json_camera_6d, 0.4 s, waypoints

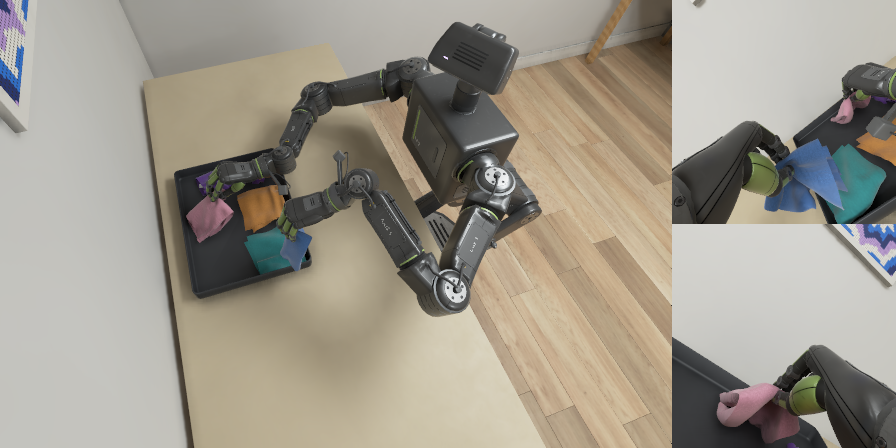R -345 -78 1157, -69 58 42, -63 -19 -76, 1, tips 16 35 126, 22 50 125, 4 52 126, -12 47 122, -27 49 110. L -109 7 999, -34 55 76, 91 0 41, 1, tips 16 -40 122, 22 -55 125, 4 -56 125, -13 -50 122, -27 -53 110. Base. Camera 1835, 0 -52 -85
{"right": {"position": [-0.345, -0.078, 1.157], "rotation": [0.357, 0.790, -0.499, -0.625, -0.195, -0.756], "gripper": 0.001, "thumb": [0.016, 0.035, 0.126], "index": [0.022, 0.050, 0.125], "middle": [0.004, 0.052, 0.126], "ring": [-0.012, 0.047, 0.122], "little": [-0.027, 0.049, 0.110]}, "left": {"position": [-0.109, 0.007, 0.999], "rotation": [-0.229, -0.834, 0.501, 0.911, -0.003, 0.411], "gripper": 0.001, "thumb": [0.016, -0.040, 0.122], "index": [0.022, -0.055, 0.125], "middle": [0.004, -0.056, 0.125], "ring": [-0.013, -0.050, 0.122], "little": [-0.027, -0.053, 0.110]}, "base": [0.000, 0.000, 0.000]}

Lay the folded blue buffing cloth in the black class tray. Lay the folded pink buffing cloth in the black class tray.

{"right": {"position": [-0.337, -0.078, 1.164], "rotation": [0.357, 0.790, -0.499, -0.624, -0.196, -0.756], "gripper": 0.000, "thumb": [0.017, 0.060, 0.117], "index": [0.020, 0.039, 0.121], "middle": [0.005, 0.044, 0.122], "ring": [-0.012, 0.047, 0.121], "little": [-0.028, 0.049, 0.110]}, "left": {"position": [-0.109, 0.006, 0.999], "rotation": [-0.230, -0.834, 0.501, 0.910, -0.002, 0.415], "gripper": 0.000, "thumb": [0.017, -0.051, 0.118], "index": [0.021, -0.047, 0.122], "middle": [0.005, -0.052, 0.123], "ring": [-0.013, -0.050, 0.122], "little": [-0.027, -0.054, 0.110]}, "base": [0.000, 0.000, 0.000]}
